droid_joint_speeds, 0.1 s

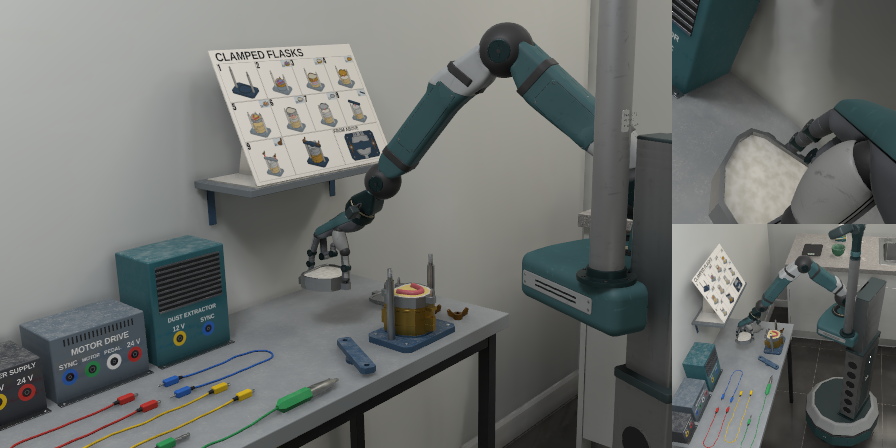R joints -41 39 102 0 15, 514 420 129, -6 15 -99, 88 48 2, 56, tips 15 -1 125, 16 95 126, 6 45 63. Torso joints 699. Base. Camera -972 971 615, 91 -35 -23, -37 -93 -4

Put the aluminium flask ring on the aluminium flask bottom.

[0.09, -0.66, 0.78, -0.11, 0.00, 0.57, 0.000, 0.000, 0.000, 0.000, 0.000, 0.000, 0.000, 0.000, 0.000, 0.000, 0.000, 0.000, 0.00]
